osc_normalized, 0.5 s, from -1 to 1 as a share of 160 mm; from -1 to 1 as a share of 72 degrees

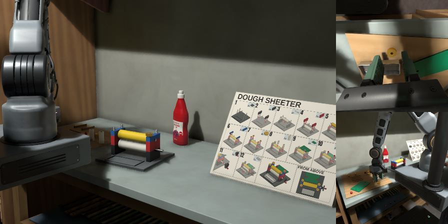R 283 262 54, 0 0 -100, -18 98 0, 39. Base. Camera -605 -1067 483, 74 64 -22, 66 -75 0

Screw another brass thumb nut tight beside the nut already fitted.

[0.003, -0.004, -0.164, 0.000, 0.000, 0.000, 0.18, 0.000, 0.000, 0.000]
